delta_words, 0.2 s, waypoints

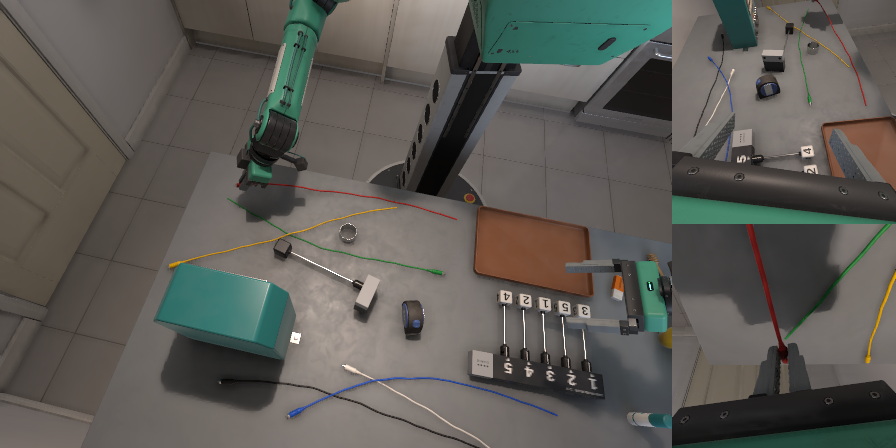R -207 814 490, -49 87 -8, 13 -2 -99, 10. L 449 653 171, -79 59 17, 37 24 90, 110. Base. Camera 1662, 3 91 42, 100 -3 0

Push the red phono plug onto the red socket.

R right 32 up 41 near 70 tipnear 7 ccw 14 tipright 2 close 10 L down 1 B500500500
